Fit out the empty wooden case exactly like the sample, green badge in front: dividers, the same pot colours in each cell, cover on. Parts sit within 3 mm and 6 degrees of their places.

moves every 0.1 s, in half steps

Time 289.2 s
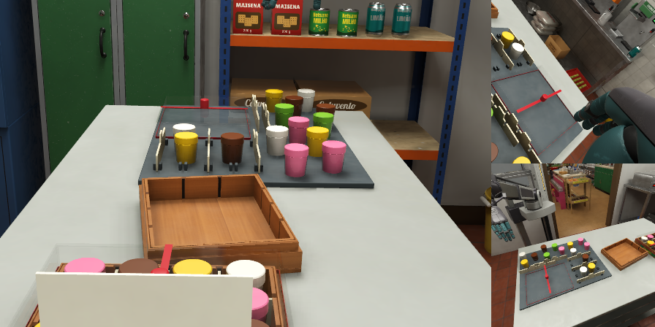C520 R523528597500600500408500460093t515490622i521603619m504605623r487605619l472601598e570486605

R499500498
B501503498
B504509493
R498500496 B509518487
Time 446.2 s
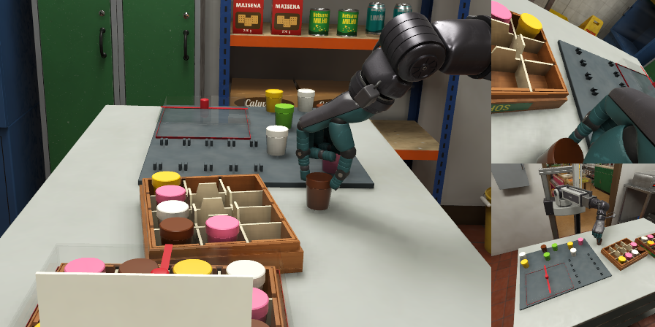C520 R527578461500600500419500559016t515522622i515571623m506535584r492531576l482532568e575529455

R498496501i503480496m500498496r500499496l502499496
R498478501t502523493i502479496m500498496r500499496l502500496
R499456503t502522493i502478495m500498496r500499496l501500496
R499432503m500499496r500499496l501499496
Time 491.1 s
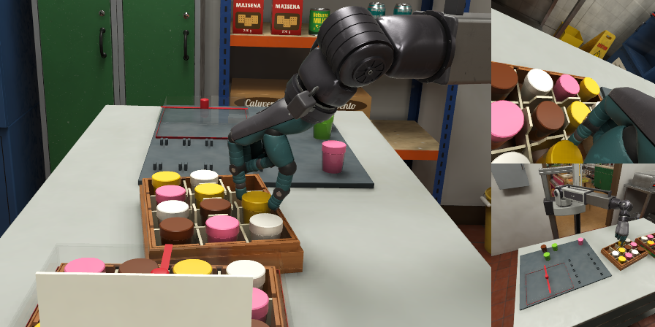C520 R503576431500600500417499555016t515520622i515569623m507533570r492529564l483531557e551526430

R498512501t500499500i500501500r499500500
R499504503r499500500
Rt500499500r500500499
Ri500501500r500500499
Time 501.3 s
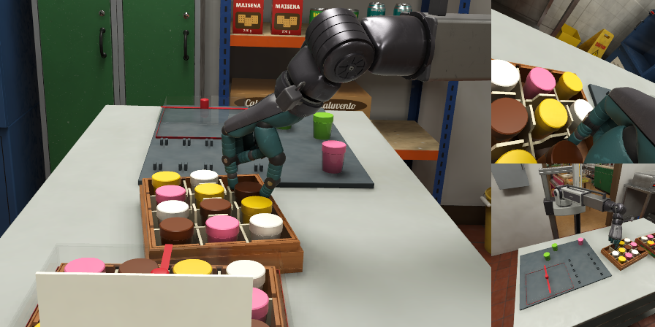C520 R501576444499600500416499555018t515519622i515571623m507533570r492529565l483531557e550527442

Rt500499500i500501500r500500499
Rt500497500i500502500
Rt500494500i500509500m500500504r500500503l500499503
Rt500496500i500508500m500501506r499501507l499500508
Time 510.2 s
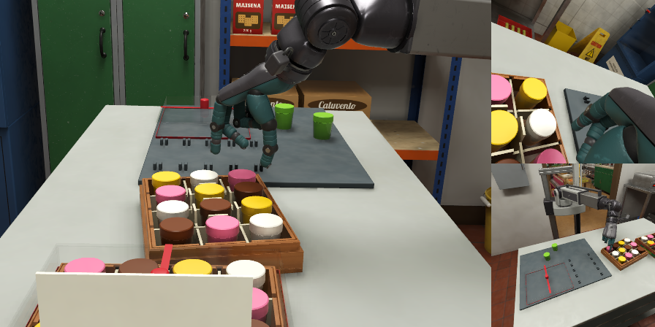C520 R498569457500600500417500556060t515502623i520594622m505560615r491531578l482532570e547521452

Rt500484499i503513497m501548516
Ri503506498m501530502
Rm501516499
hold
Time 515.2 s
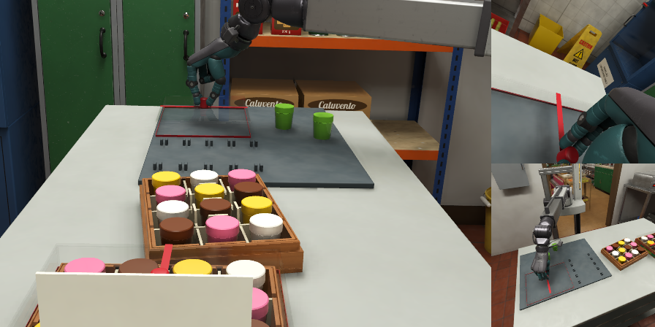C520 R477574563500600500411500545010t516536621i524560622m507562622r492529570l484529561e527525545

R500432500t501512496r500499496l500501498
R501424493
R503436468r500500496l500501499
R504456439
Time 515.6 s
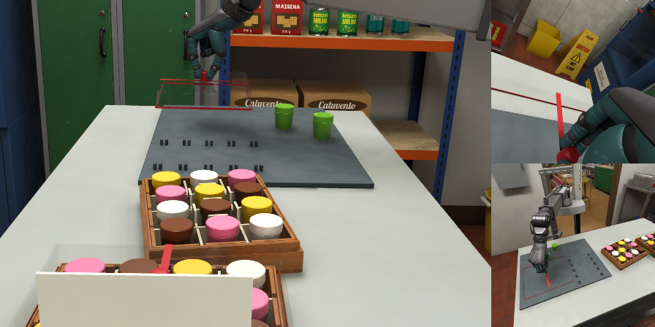C520 R477560560499600500411500545010t516536621i524560622m507562622r492528567l483530558e528513543

R505476408499498498500r500500497l500501499
R507490388499496498500
R510496378499496498500
R509498376497496497500r500501498
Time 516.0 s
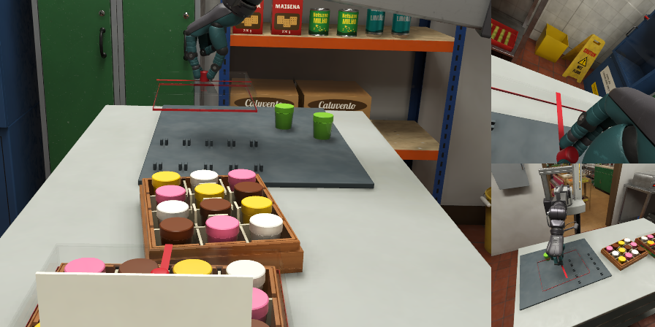C520 R479557537500600500410500544010t516536621i524560622m507562622r492528565l483531557e530510524

R509498376497496497500
R508498379498494496500
R510498378499494498500
R510498378497494497500
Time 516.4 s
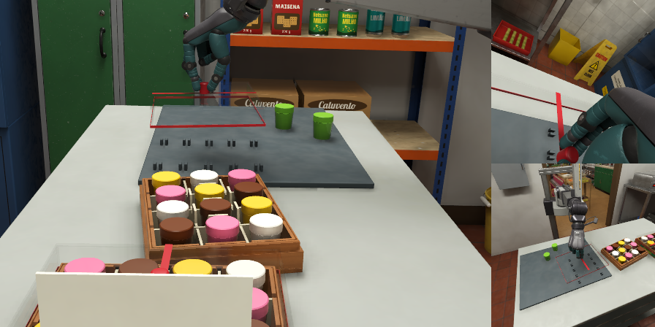C520 R481557510502600499408502540010t516536621i524560622m507562622r492529564l483531557e532509502

R510498378497494497500
R507498377497494497500
R507498377
R508498380499496498500
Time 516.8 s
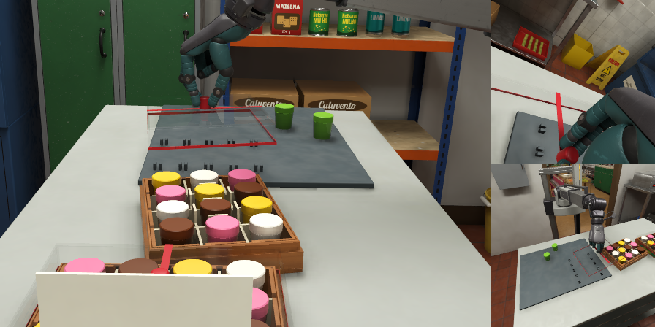C520 R483557483504600497407505537010t516536621i524560622m507562622r492529564l483531557e533509480

R508498380498494496500
R508498380497494497500
R508498380497496499500
R509500382497496499500
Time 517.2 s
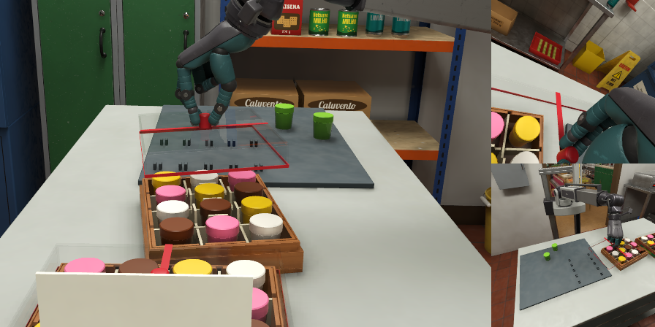C520 R485557456505600497406506534010t516536621i524560622m507562622r492529564l483531557e534509458

R507504396
R506508414497498499500
R504514444
R502518469
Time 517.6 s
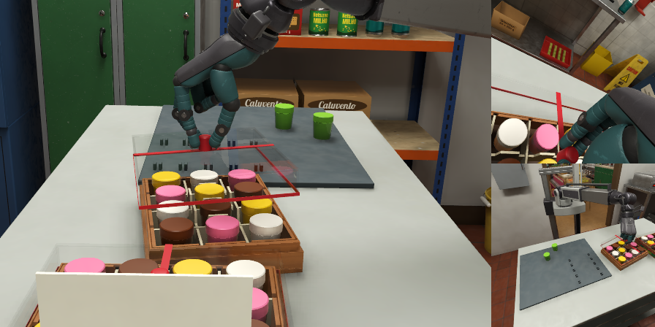C520 R487559437506600496406507532010t516536621i524560622m507562622r492529564l483531557e535510442

R501514488
hold
hold
hold
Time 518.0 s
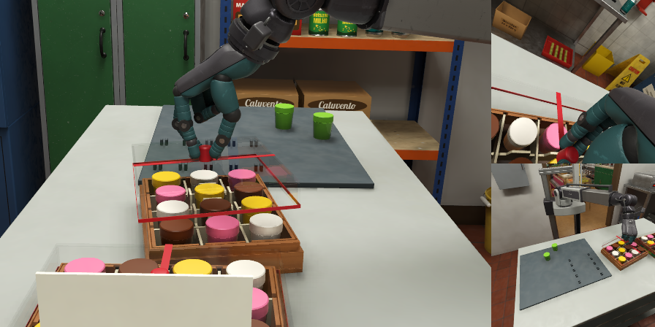C520 R487561435506600496406507532010t516536621i524560622m507562622r492529564l483531557e535512441

hold
hold
R500496504
hold
hold
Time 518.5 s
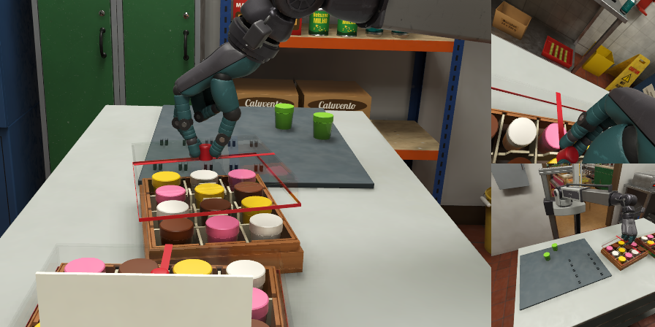C520 R487561436506600496406507532010t516536621i524560622m507562622r492529564l483531557e535512441

hold
R499500503502500499500
R499506503
R500510500501500497500
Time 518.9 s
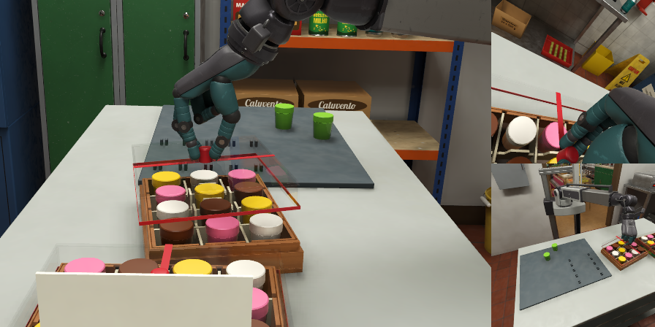C520 R487562436507600497406507532010t516536621i524560622m507562622r492529564l483531557e535512441

R501510502501500497500m499492497
R501508502502500499500
R501508502504500498500
R500508500
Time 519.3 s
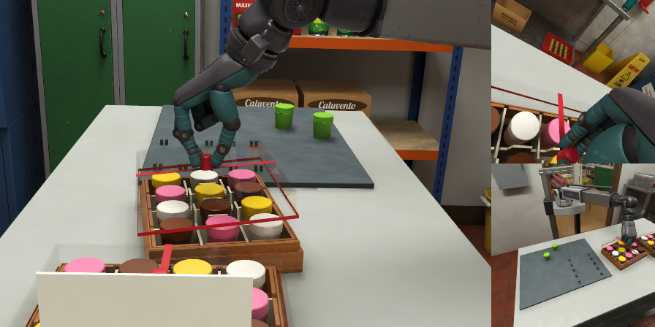C520 R487564436508600499406508532010t516536621i524560622m506562622r492529564l483531557e534514440

R500510500
R501510502
R503508501
R506504499
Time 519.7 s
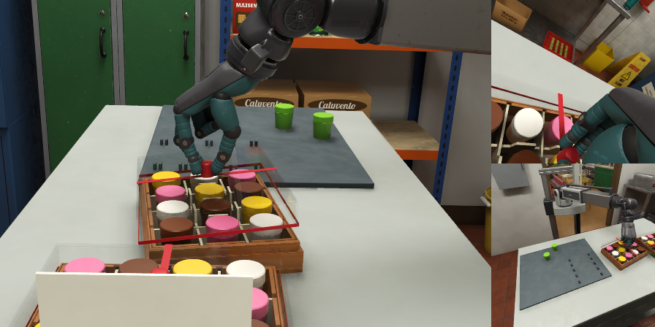C520 R488566435508600499406508532010t516536621i524560622m506562622r492529564l483531557e534516439

R507502497
R507504497501502502500
R505506498502502504500
R504508500502500505500
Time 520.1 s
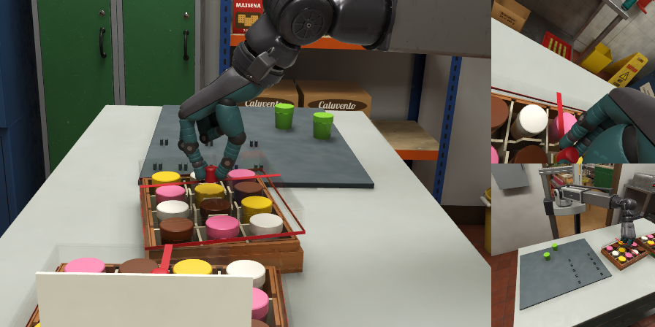C520 R489568434506600500406506533010t515536621i524560622m506562622r492529564l483531557e537518438

R503508501502500505500
R503508501502500505500
R501510502502500504500
R501510502502500504500
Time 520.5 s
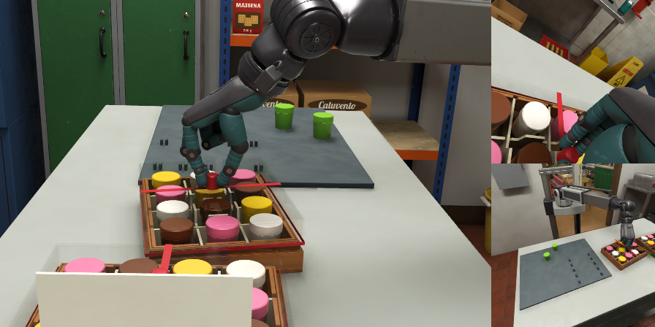C520 R489570434503600501406502533010t515536621i524560622m506562622r492529564l483531557e539521437

R501510502502500504500
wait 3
Rt500509497i499496499m500494498
Rt500503499i500499500m500498499
Rt500499500i500501500m500501500r500500499
Rr500500499
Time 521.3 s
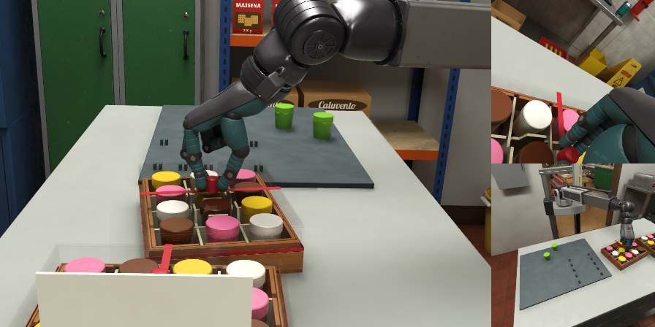C520 R490571434501600502406501533012t515535621i524561622m506563623r492529564l483531557e540522437

Rt500499500i500501500m500501500r499500500
Rt500499500i500501500r499500500
Rt500497500i500503500m500503500r500500499
R499488503t500493500i500506500m500505500r500500503l500499504
R499468503i500506500r500501506l500500504
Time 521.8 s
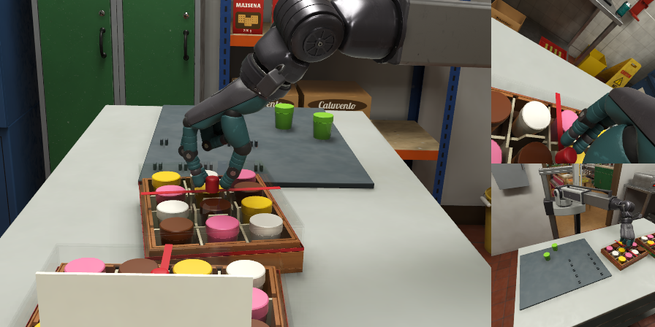C520 R490569434502600502406501533022t515530621i524566622m506567623r492529566l483531558e540522437

R499442503m500502500l500500509
R501416502l500500505
R503404503r500501503l500500506
R509406505r499501503l500500505
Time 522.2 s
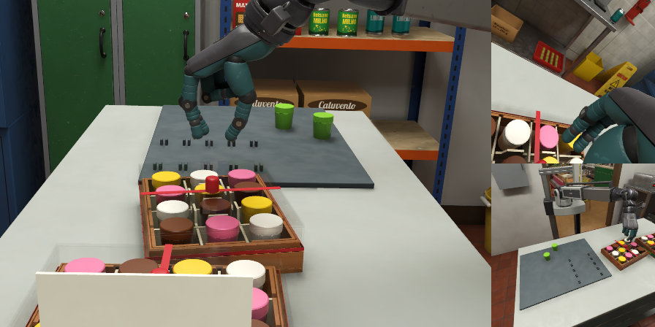C520 R490552434501600502406501533026t515527621i524569622m506568623r492530573l482531565e540508437

R521424508r499501503
R536450513r499501503l500501502
R541476515r500501502l501501502
R538492512r500500502
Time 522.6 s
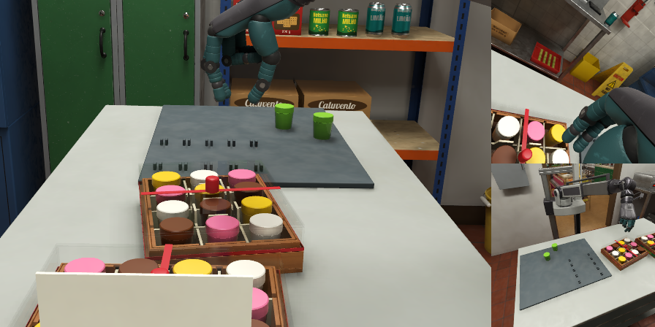C520 R498542437501600502406500533026t515527621i524569622m506568623r491532577l482531569e546498439

R527500508l500501502
R511500506r500500501
hold
hold
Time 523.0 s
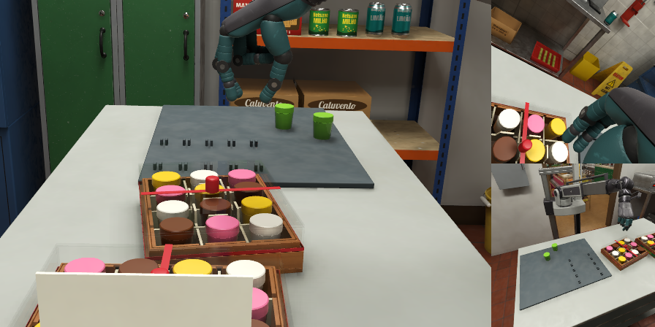C520 R500542437501600502406501533026t515527621i524569622m506568623r491532578l481532570e550498440

hold
hold
hold
hold
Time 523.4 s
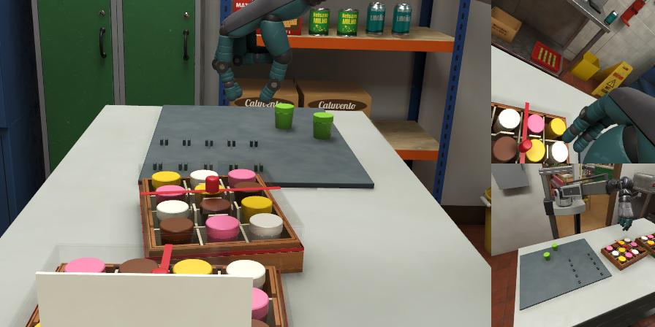C520 R500542437502600502406501533026t515527621i524569622m506568623r491532578l481532570e550498440

hold
hold
hold
hold
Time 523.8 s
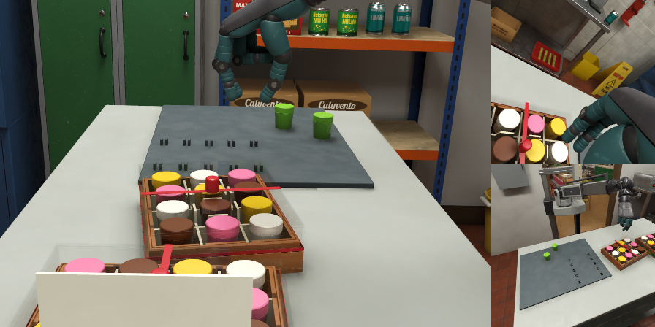C520 R500542437502600502406501533026t515527621i524569622m506568623r491532578l481532570e550498440

done
